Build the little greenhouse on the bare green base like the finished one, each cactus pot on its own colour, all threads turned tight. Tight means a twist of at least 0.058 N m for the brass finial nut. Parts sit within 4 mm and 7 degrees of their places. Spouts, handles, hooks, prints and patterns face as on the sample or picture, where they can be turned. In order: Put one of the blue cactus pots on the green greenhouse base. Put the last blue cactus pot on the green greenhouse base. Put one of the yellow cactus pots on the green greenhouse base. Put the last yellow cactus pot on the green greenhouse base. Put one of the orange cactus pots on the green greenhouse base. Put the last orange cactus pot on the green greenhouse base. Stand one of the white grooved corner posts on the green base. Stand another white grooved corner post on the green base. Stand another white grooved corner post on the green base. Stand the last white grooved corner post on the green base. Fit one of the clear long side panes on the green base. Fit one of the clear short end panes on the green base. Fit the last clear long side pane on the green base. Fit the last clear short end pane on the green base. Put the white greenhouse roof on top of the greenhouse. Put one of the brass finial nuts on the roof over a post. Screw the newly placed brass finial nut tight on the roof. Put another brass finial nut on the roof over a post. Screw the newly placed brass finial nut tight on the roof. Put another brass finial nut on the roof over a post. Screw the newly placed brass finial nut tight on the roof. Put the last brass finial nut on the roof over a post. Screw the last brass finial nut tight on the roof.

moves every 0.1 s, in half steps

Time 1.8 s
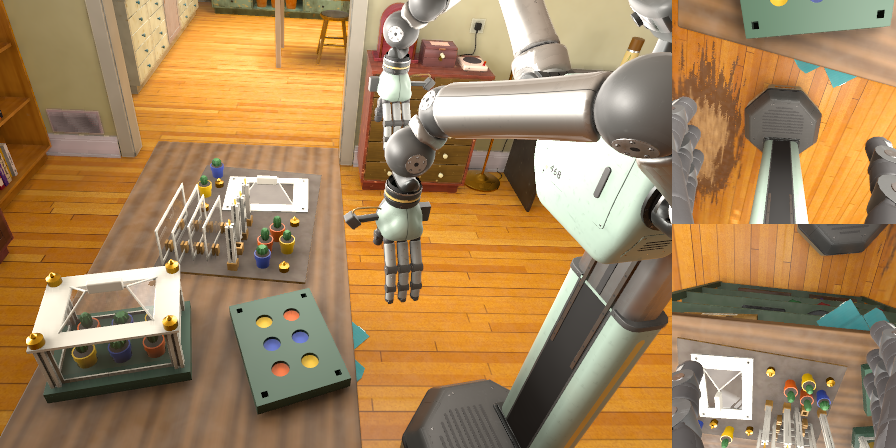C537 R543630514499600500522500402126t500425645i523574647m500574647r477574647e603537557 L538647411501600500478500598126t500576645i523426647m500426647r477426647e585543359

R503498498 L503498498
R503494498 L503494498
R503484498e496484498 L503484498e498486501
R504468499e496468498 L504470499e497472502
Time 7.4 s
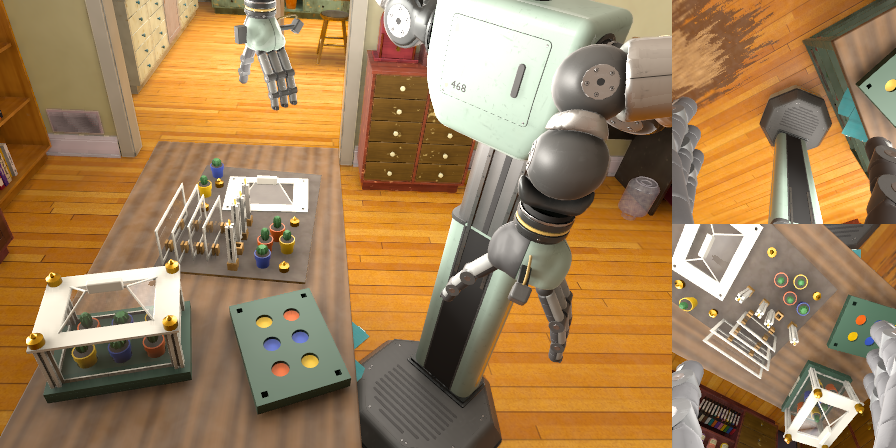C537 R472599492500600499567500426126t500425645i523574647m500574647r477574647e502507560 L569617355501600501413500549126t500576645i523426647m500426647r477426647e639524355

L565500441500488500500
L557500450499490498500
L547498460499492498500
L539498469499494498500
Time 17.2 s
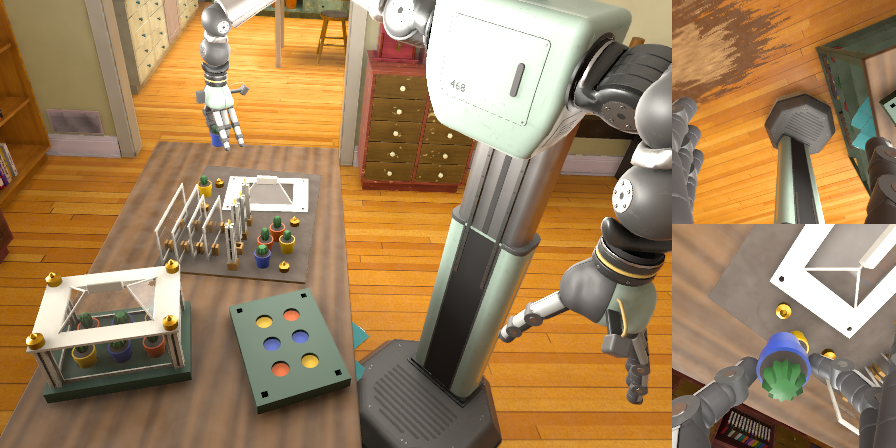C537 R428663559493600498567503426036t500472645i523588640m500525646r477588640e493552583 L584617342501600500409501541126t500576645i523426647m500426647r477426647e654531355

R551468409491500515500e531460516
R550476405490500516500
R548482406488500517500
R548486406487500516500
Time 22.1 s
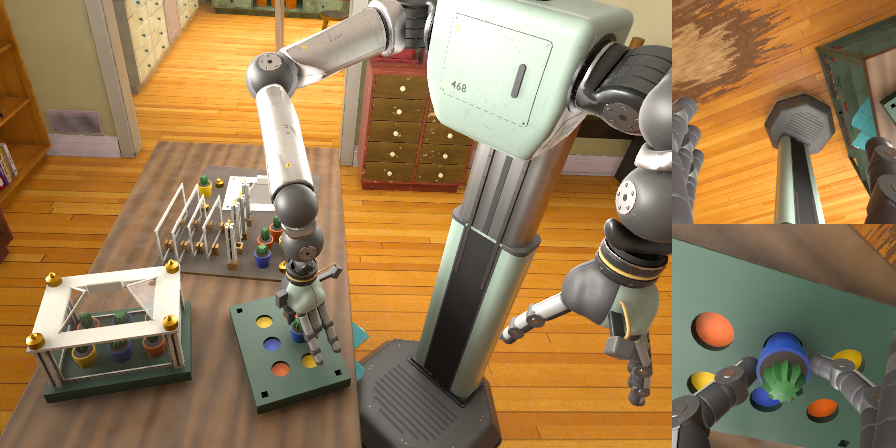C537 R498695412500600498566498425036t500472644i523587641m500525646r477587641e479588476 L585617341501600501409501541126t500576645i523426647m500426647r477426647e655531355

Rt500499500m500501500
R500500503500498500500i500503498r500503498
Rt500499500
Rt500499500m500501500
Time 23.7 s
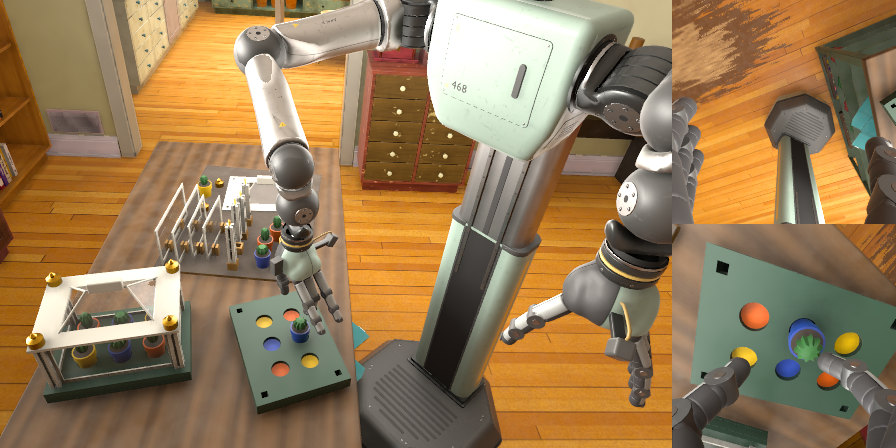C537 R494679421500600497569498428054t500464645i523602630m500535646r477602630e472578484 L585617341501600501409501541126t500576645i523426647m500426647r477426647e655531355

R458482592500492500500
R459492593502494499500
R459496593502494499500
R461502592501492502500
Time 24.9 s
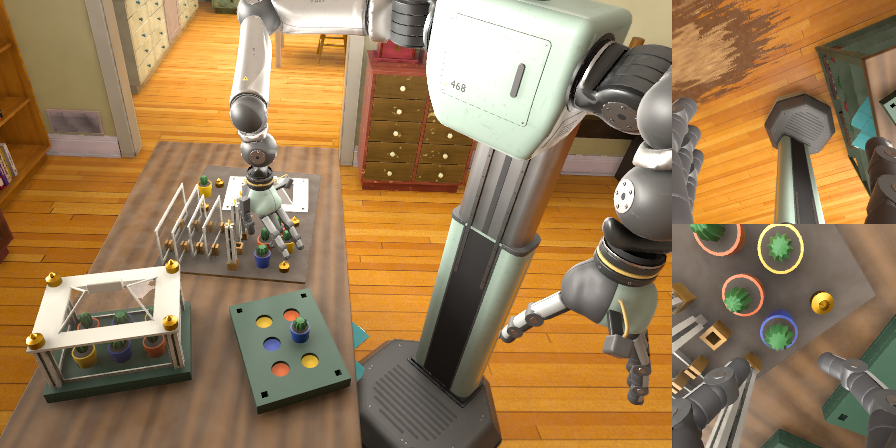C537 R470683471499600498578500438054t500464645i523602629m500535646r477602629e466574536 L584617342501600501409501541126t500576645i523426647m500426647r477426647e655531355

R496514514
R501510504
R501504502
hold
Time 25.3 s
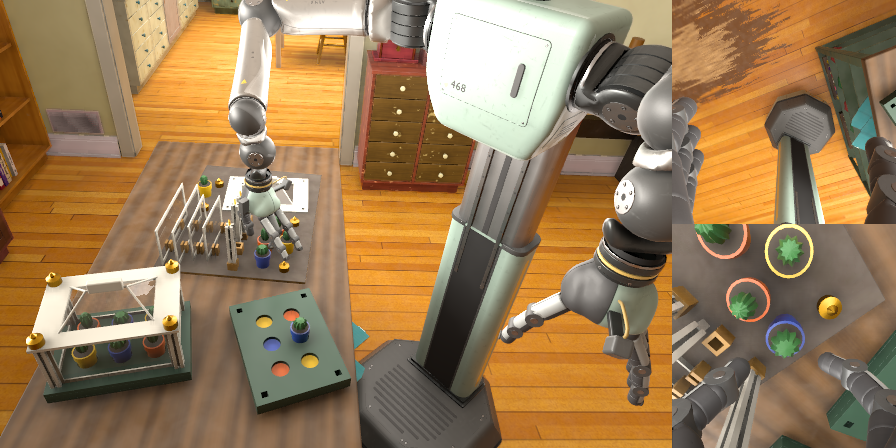C537 R470685472499600498579499438054t500464645i523602629m500535646r477602629e466575537 L584617341501600501409501541126t500576645i523426647m500426647r477426647e655531355

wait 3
R501500502
hold
R500500503
hold
hold
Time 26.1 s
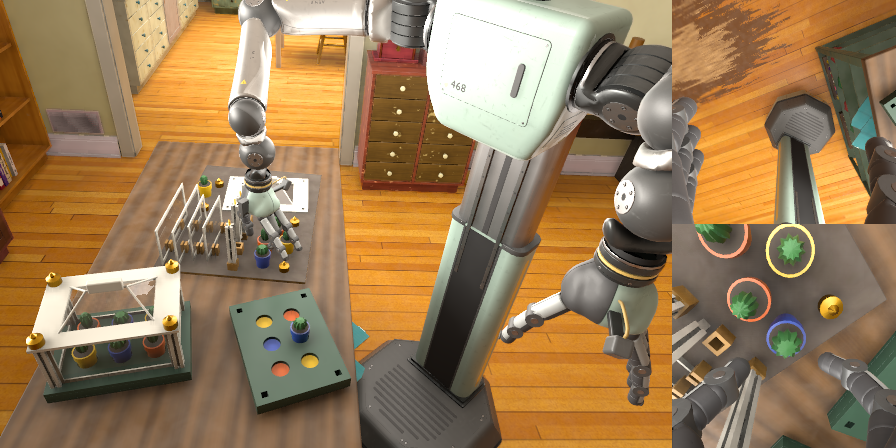C537 R469685472499600498579499438054t500464645i523602629m500535646r477602629e466575537 L584617341501600501409501541126t500576645i523426647m500426647r477426647e655531355

hold
R504508502
R507520502502500499500
R507534502e497510477
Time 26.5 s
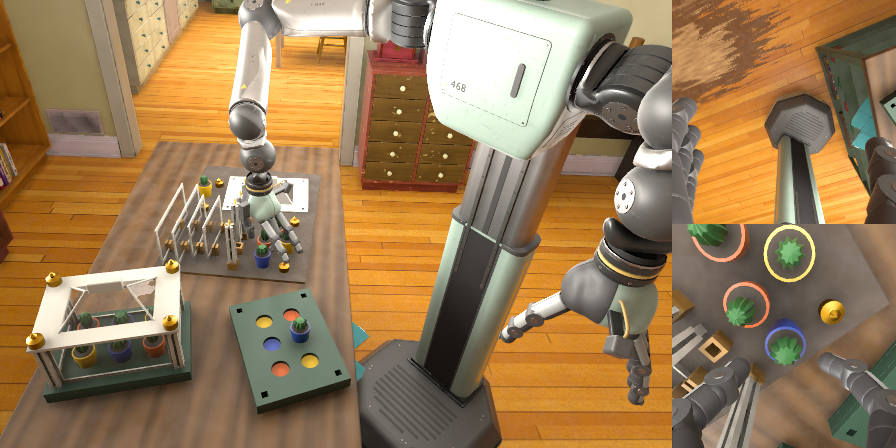C537 R470688473500600499579499438054t500464645i523602629m500535646r477602629e466576536 L584617341501600501409501541126t500576645i523426647m500426647r477426647e655531355

R504540499
R503540500
R503534500t500501500m500498500
R501524502t500502500m500496500
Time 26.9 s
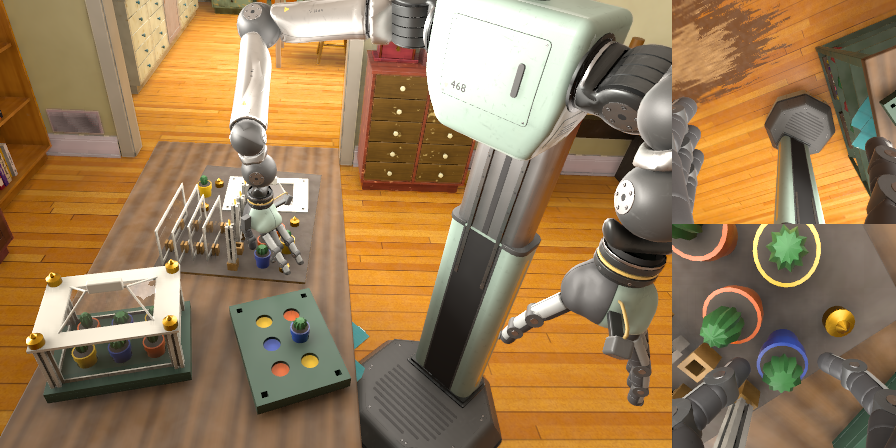C537 R470696472500600499579499438053t500464645i523602629m500535646r477602629e466580532 L584617341501600501409501541126t500576645i523426647m500426647r477426647e655531355

R502514503t500506500i500497503m500491499r500497503
R501506502t500500501i500501500m500499500r500501500
Rt500501500
Rr500501499
Rt500502500m500498500
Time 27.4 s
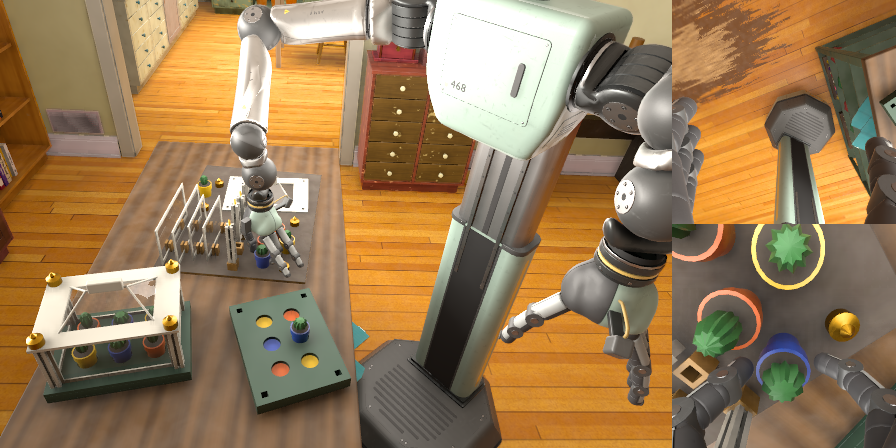C537 R470698472500600499579499438048t500466645i523603629m500532646r477602629e466581532 L584617341501600501409501541126t500576645i523426647m500426647r477426647e655531355

Rt500505500m500495500
hold
Rt500505500m500495500
Rt500505500m500495500
Rt500501500m500499500
Rt500503499i500498501m500495499r500499501
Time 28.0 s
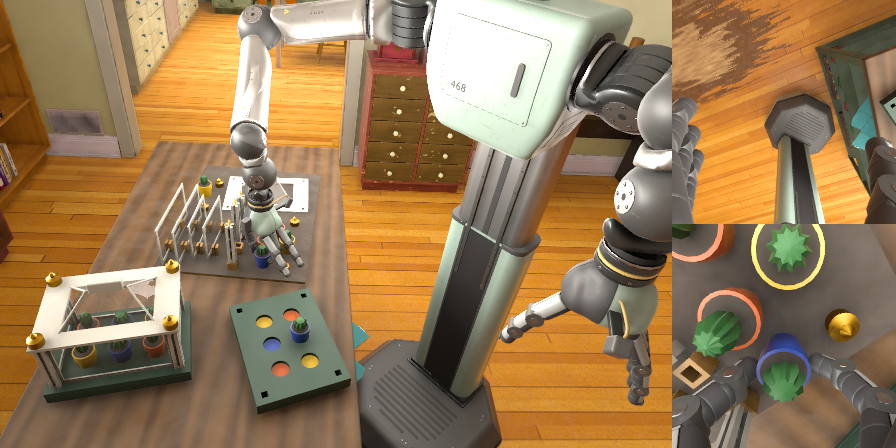C537 R470698472500600499579499438038t500471645i523603629m500527647r477602629e466581532 L584617341501600501409501541126t500576645i523426647m500426647r477426647e655531355

Rt500507498i500495504m500489497r500495504
Rt500510497i500494505m500485495r500494505
Ri500494505r500494505
Rt500510498i500494505m500485496r500494505
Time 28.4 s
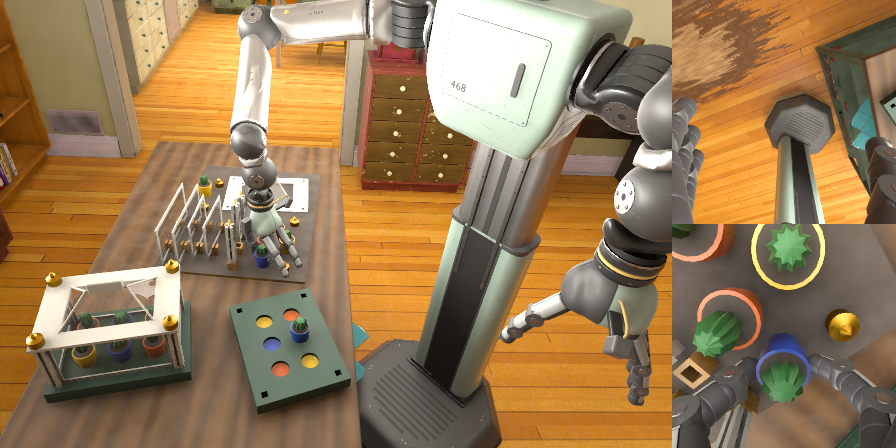C537 R470698472500600499579499438036t500472645i523598633m500525646r477598633e466581532 L584617341501600501409501541126t500576645i523426647m500426647r477426647e655531355

Ri500493505r500493505
Ri500493504r500493505
R501496502i500493504r500493504
R501482502i500493504r500493504
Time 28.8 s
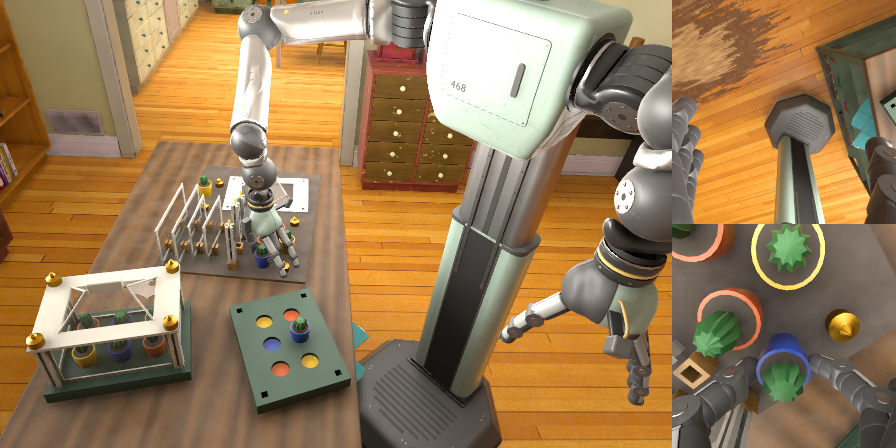C537 R470698472500600499579499438036t500472645i523589639m500525646r477589639e466581532 L584617341501600501409501541126t500576645i523426647m500426647r477426647e655531355

R502466496t500510497i500493504r500493504
R508456468i500493504r500493504
R513454439501500502500i500493503r500494503
R517462415
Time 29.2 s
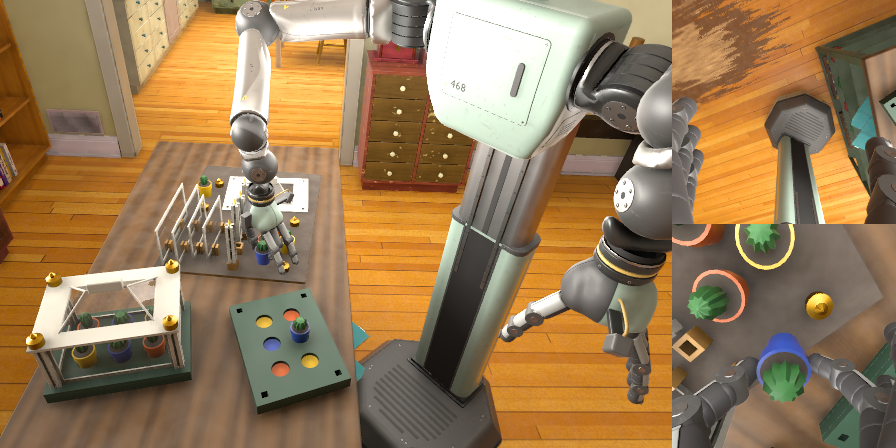C537 R472690466500600499579500438035t500473645i523581644m500525646r477581644e465578528 L584616342501600500409501541126t500576645i523426647m500426647r477426647e655531355

R520470400e496494404
R524474395i500499501r500498501e501492395
R522478399
R522482399
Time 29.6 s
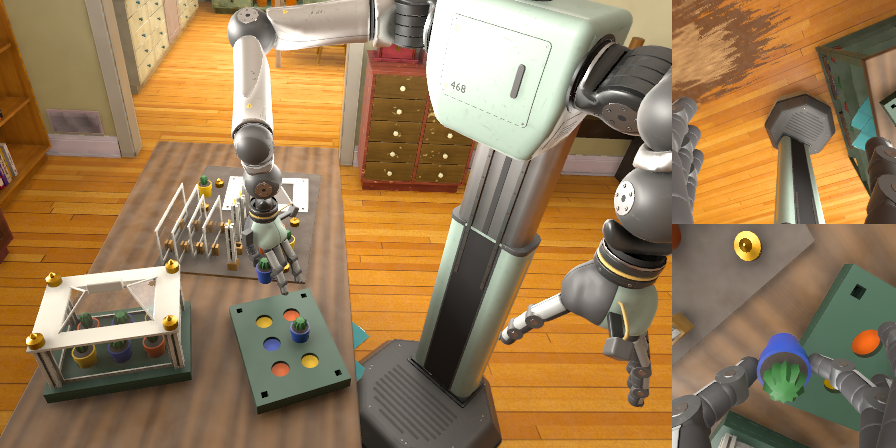C537 R476685443499600499579500438035t500473645i523578645m500525646r477578645e466577507 L584617341501600501409501541126t500576645i523426647m500426647r477426647e655531355

R522484399
R521488397
R522496401
R519502408
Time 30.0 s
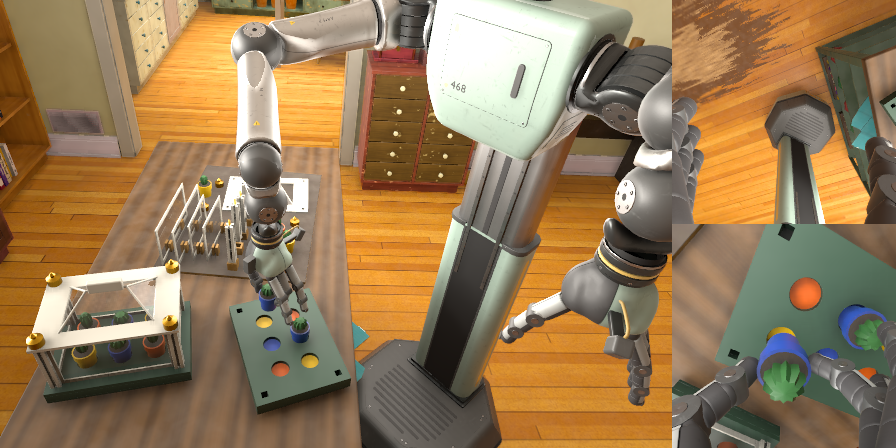C537 R481683421500600500579500438035t500473645i523578645m500525646r477578645e471578486 L584617341501600501409501541126t500576645i523426647m500426647r477426647e655531355

R518510422
R512522447
R506528469
R501526489
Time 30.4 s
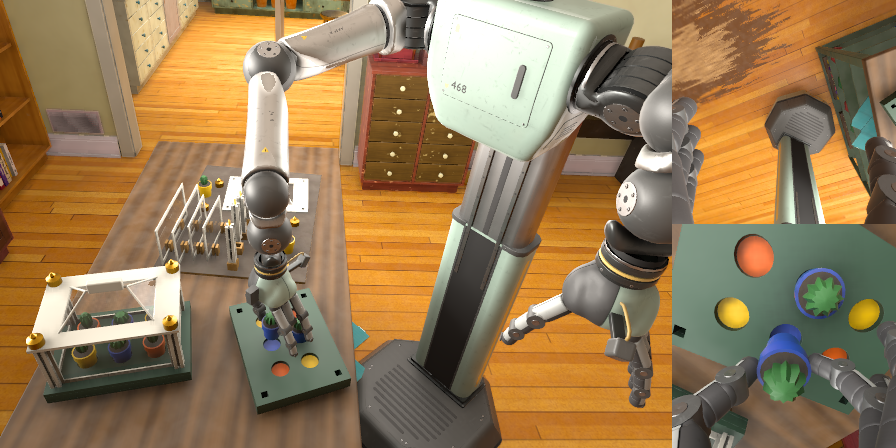C537 R484687407500600500579500438035t500473645i523578645m500526646r477578645e479582473 L585617341501600501409501541126t500576645i523426647m500426647r477426647e655532355

R500520500
Re505502491
R501502504
hold
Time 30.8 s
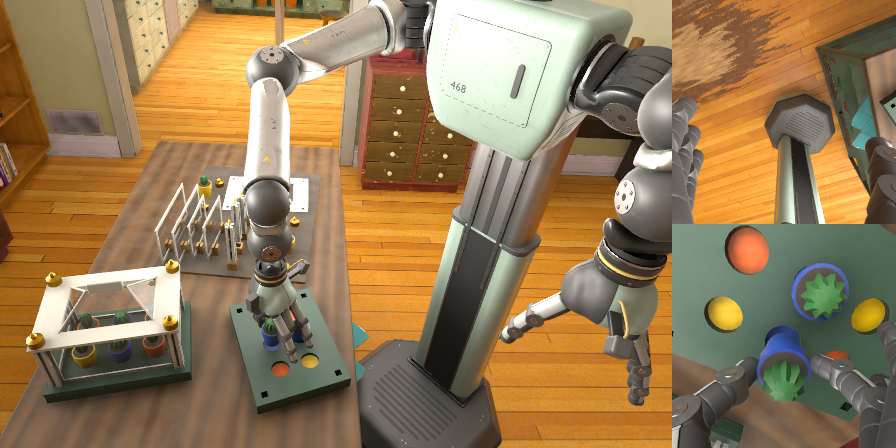C537 R484690407500600499579500438035t500473645i523578645m500526646r477578645e480583472 L584617341501600501409501541126t500576645i523426647m500426647r477426647e655532356

hold
hold
hold
R498498504
hold
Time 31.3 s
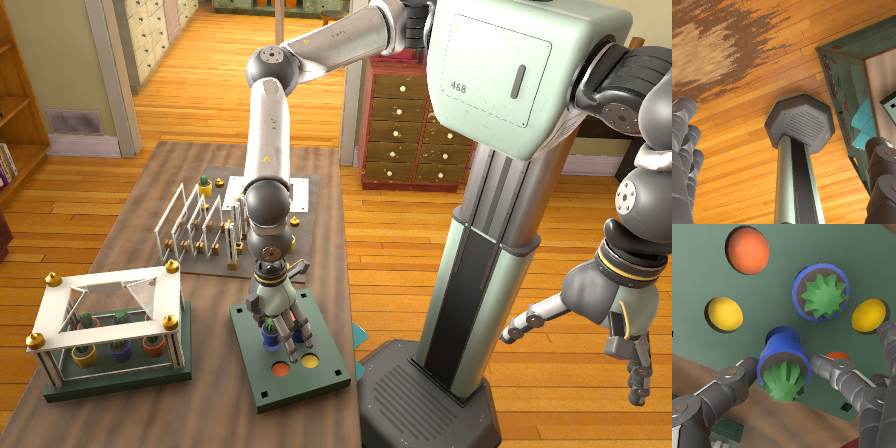C537 R484690407500600499579500438035t500473645i523578645m500525646r477578645e480583472 L584617341501600501409501541126t500576645i523426647m500426647r477426647e655532356

R499498506
hold
hold
hold
R500504503499500498500
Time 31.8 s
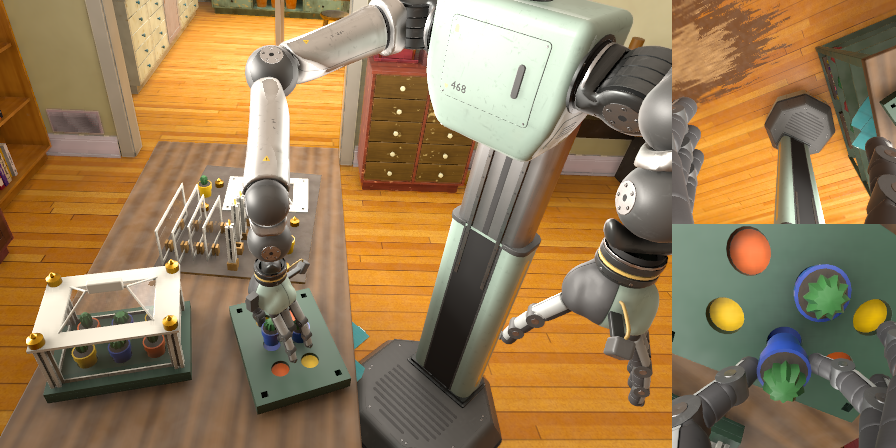C537 R484690407500600499579500438035t500473645i523578645m500526646r477578645e479583473 L584617341501600501409501541126t500576645i523426647m500426647r477426647e655532355

R500510503498500497500
R500516503498500497500
R500516503
R501514502
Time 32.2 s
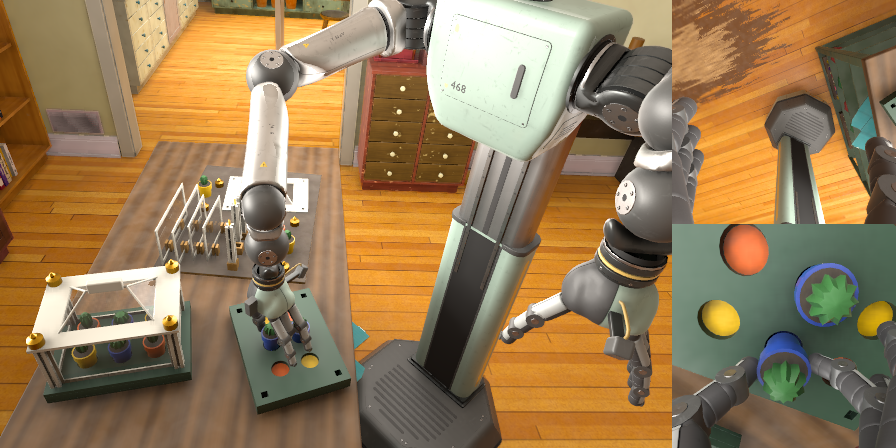C537 R483694407502600498579498438035t500473645i523578645m500525646r477578645e480585473 L584617341501600501409501541126t500576645i523426647m500426647r477426647e655532355

R501510502
hold
hold
hold
R501500504500502500500t500507499m500488497
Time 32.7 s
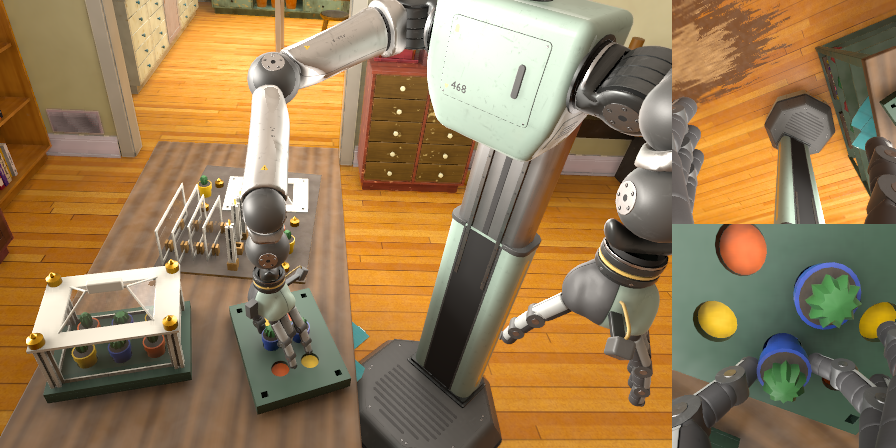C537 R484695407501600498579498438035t500473645i523578645m500526646r477578645e480586473 L585617341501600501409501541126t500576645i523426647m500426647r477426647e655532355

Rt500502499m500496499
R500500503t500499500m500501500
hold
Rt500499500m500501500
Rt500499500
Rt500497500m500503500
Rt500492500i500508496m500507500r500508496
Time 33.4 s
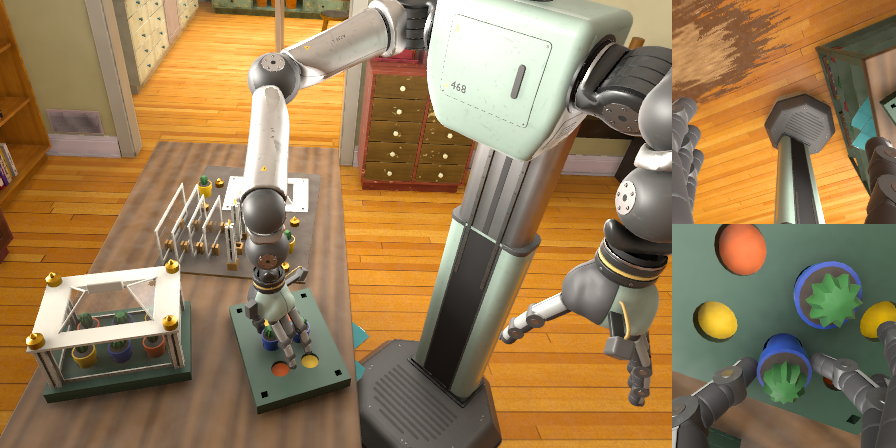C537 R483695407502600498578498438040t500470645i523578645m500528647r477578645e480587473 L584617341501600501409501541126t500576645i523426647m500426647r477426647e655532355

Ri500515491m500507500r500514492
Rt500495500i500519488r500516491
Ri500515490m500502500r500513491
R501496504i500511492r500511491
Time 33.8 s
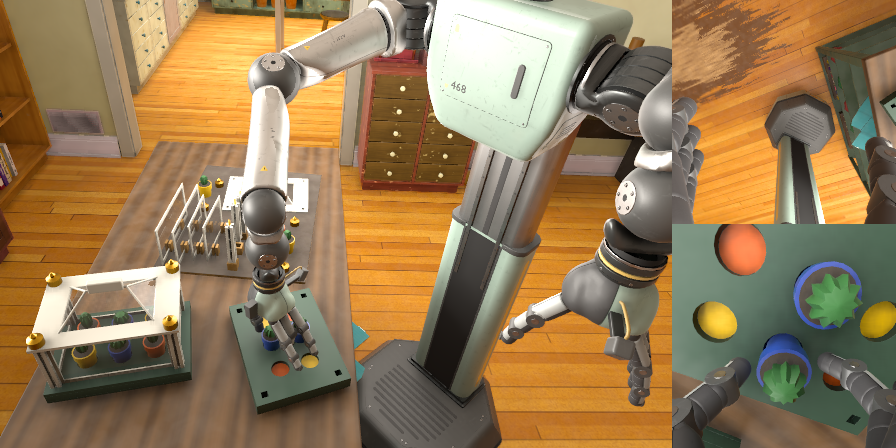C537 R484695407501600498578498438053t500464645i523593636m500534647r477593637e480587473 L584617341501600501409501541126t500576645i523426647m500426647r477426647e655532355

R501482504500498500500i500506495r500505496
R498464504i500504497r500508493
R499444508500496500500
R502436519500490500500r500504496
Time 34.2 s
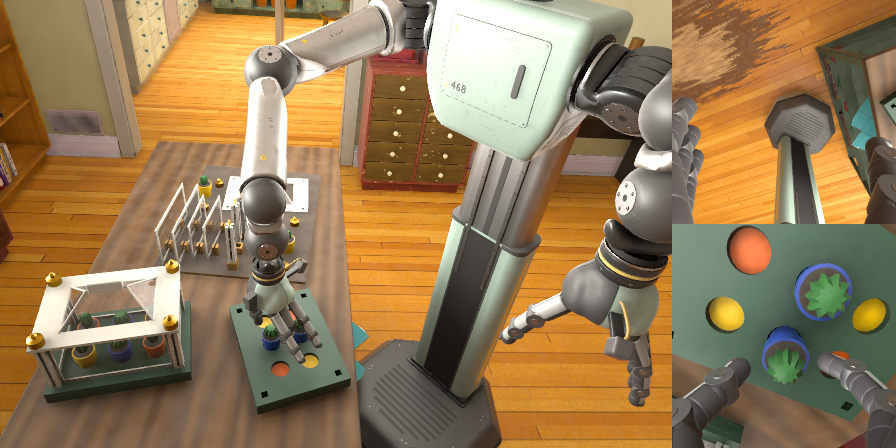C537 R483688407501600498579498439053t500464645i523603629m500535647r477600631e478583474 L584617341501600501409501541126t500576645i523426647m500426647r477426647e655532355

R501452540500478500500r500503497
R500476558500468500500r500503497
R500490568500464500500r500503498e475478545
R502492567500464500500
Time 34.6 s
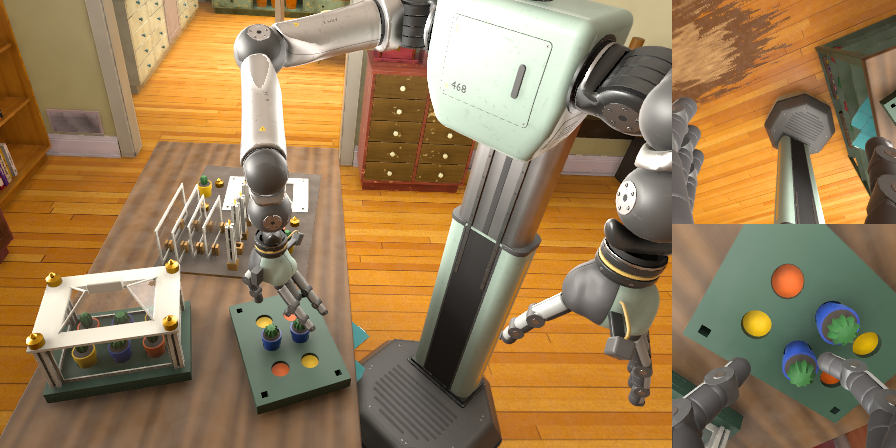C537 R484682418501600498590498457053t500464645i523603629m500535647r477600631e472576484 L584617341501600501409501541126t500576645i523426647m500426647r477426647e655531355

R501494566500464500500
R502496567500464500500
R502494567500464500500
R501496566500464500500
